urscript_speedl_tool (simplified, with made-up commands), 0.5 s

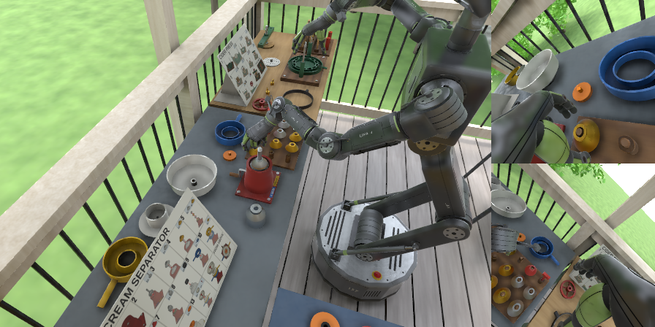R 254 573 1180, 1 100 -1, -99 1 14, 96, tips 15 -12 123, 21 106 124, 4 106 125, -13 107 122, -28 104 102. L 34 903 976, -1 100 0, 94 1 34, 65, tips 15 -7 125, 24 -87 126, 6 -86 125, -10 -40 66, -21 -39 59. Base. Camera 964, -1 72 69, 100 1 0

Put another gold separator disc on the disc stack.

right: speedl(in_tool([0.000, 0.000, 0.000, 0.00, 0.00, 0.00]), a=5)
right: rq_move(0)
right: set_thumb([0.000, 0.000, 0.000])
right: set_index([0.000, 0.000, 0.000])
right: set_middle([0.000, 0.000, 0.000])
right: set_ring([0.000, 0.000, 0.000])
right: set_little([0.000, 0.000, 0.000])
left: speedl(in_tool([-0.001, 0.001, 0.055, -0.01, 0.01, 0.00]), a=5)
left: rq_move(82)
left: set_thumb([0.000, 0.000, 0.000])
left: set_index([0.000, 0.000, 0.000])
left: set_middle([0.000, 0.000, 0.000])
left: set_ring([0.000, 0.000, 0.000])
left: set_little([0.000, 0.000, 0.000])
set_base([0.000, 0.000, 0.000])
